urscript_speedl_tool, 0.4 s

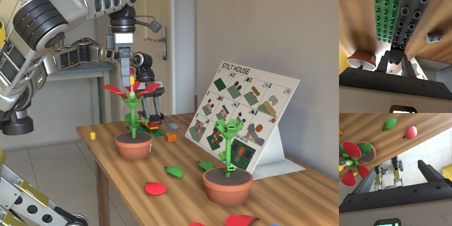R -120 195 1113, 0 100 0, 13 0 -99, 110. L -67 399 1493, 19 88 -44, 92 0 39, 31. Base. Camera 475, 0 26 97, 100 2 0

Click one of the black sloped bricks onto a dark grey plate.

speedl(in_tool([0.000, 0.000, 0.000, 0.00, 0.00, 0.00]), a=5) # right
rq_move(0) # right
speedl(in_tool([-0.001, 0.000, -0.001, -0.01, 0.02, 0.00]), a=5) # left
rq_move(147) # left
set_base([0.000, 0.000, 0.000])
